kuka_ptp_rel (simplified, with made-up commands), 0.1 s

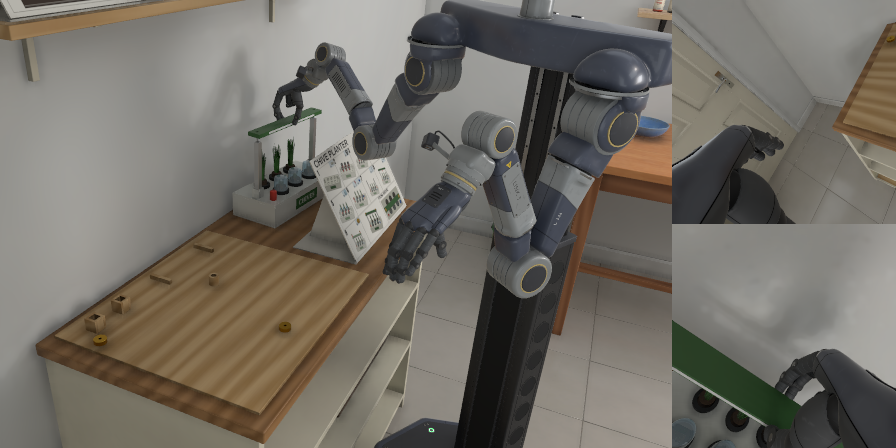R joints 93 44 2 78 19 -86 -23, 120 -753 278, 7 -3 -100, 40 -91 5, 35, tips 15 22 124, 24 71 125, 7 71 125, -10 42 56, -22 42 51. L joints -13 26 1 126 -8 -115 5, 429 146 325, 0 0 -100, -100 0 0, 96, tips 15 12 123, 21 -106 124, 4 -106 125, -13 -107 122, -28 -104 102. Torso joints 776. Base. Camera 1089 778 835, -54 -71 -45, -81 59 5

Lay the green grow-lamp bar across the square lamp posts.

R: PTP_REL {A1 -0.02, A2 -0.19, A3 0.01, A4 -0.05, A5 0.00, A6 0.23, A7 -0.07}
R: GRIP(19.9)
